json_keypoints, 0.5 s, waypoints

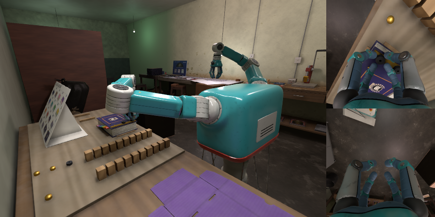R 389 -292 274, 0 -1 -100, 89 -46 0, 28, tips 0 -21 123, 21 0 123, 0 21 124, -21 0 123. L 427 409 87, -1 -1 -100, -100 6 1, 26, tips 0 19 122, 20 0 123, 0 -20 123, -19 0 123. Base. Camera -369 755 410, 78 -56 -30, -59 -81 -1
{"right": {"points": [389.1, -291.5, 393.7, 367.4, -281.2, 273.7, 410.1, -303.3, 273.7], "thumb": [0.0, -20.5, 123.2], "index": [21.0, 0.0, 123.1], "middle": [0.0, 21.0, 123.6], "ring": [-20.6, 0.0, 123.3]}, "left": {"points": [427.5, 410.1, 207.1, 403.7, 410.3, 87.3, 449.5, 407.5, 86.9], "thumb": [0.0, 19.5, 122.4], "index": [20.0, 0.0, 123.1], "middle": [0.0, -19.9, 123.1], "ring": [-19.4, 0.0, 122.8]}, "base": [0.0, 0.0, 0.000]}

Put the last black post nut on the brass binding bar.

{"right": {"points": [389.2, -291.5, 393.7, 367.4, -281.1, 273.7, 410.2, -303.3, 273.7], "thumb": [0.0, -20.5, 123.4], "index": [20.7, 0.0, 123.0], "middle": [0.0, 20.3, 123.6], "ring": [-20.8, 0.0, 123.4]}, "left": {"points": [424.9, 417.3, 237.6, 398.6, 414.7, 117.8, 449.8, 417.3, 117.5], "thumb": [0.0, 22.4, 123.0], "index": [21.9, 0.0, 123.1], "middle": [0.0, -21.8, 123.1], "ring": [-21.4, 0.0, 123.3]}, "base": [-0.2, 0.0, 0.000]}
